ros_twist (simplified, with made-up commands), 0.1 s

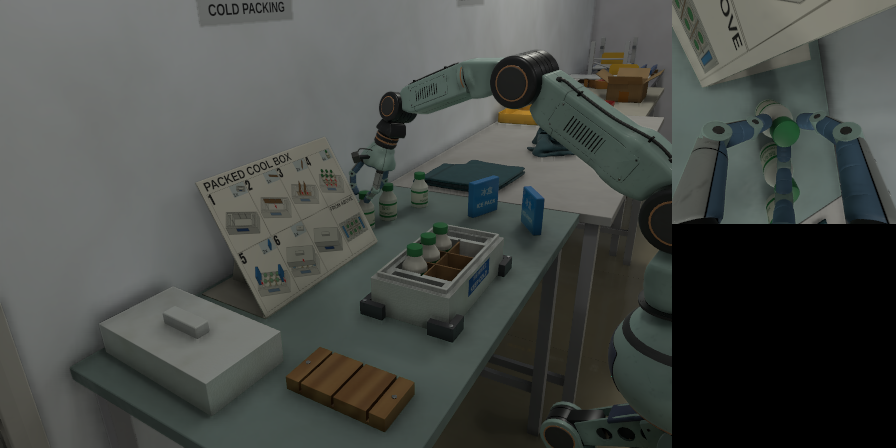R 688 -122 100, 36 10 -93, 68 -71 19, 33, tips 0 -24 146, 22 12 147, -21 12 147. Base. Camera -36 1012 566, 55 -75 -38, -82 -57 -6

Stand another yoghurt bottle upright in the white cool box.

twist: {linear: {x: 0.001, y: 0.000, z: 0.008}, angular: {x: 0.00, y: 0.00, z: 0.00}}
gripper: {position: 0.028}
thumb: {thumb_x: 0.000, thumb_y: 0.015, thumb_z: 0.005}
index: {index_x: 0.009, index_y: 0.009, index_z: 0.002}
middle: {middle_x: 0.000, middle_y: 0.000, middle_z: 0.000}
cmd_vel: {linear: {x: 0.000, y: 0.000}, angular: {z: 0.00}}
